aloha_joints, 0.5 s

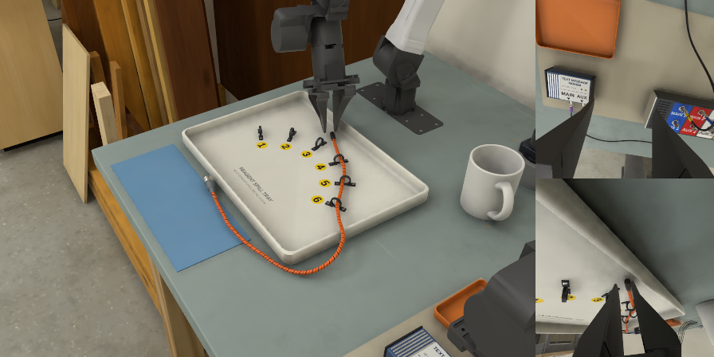R joints -13 -21 145 52 60 -78, 238 -292 863, 18 47 -86, -92 39 2, 18. L joints 0 25 74 82 89 1, 398 293 965, 0 -2 -100, 0 100 -2, 75. Camera 782 423 1472, -38 -67 -63, -86 51 -3
[0.007, 0.429, 1.285, 1.423, 1.548, 0.010, 1.00, -0.227, -0.375, 2.528, 0.908, 1.047, -1.367, 0.23]

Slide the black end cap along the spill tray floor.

[0.007, 0.429, 1.285, 1.423, 1.548, 0.010, 1.00, -0.309, -0.373, 2.250, 1.194, 1.047, -1.459, 0.23]
